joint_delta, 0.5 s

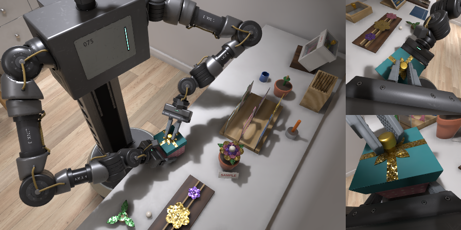R joints 44 30 -86 106 -23 -15 -133, 390 33 816, 9 82 -57, 99 -11 0, 91. L joints 75 40 -122 132 -1 -37 -109, 389 53 913, 32 -70 -63, -91 -41 -1, 20. Torso joints 780. Camera 823 -320 1806, -45 40 -80, 67 74 0

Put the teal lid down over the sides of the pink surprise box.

R500500500500499501501498 L487497495489514504483498
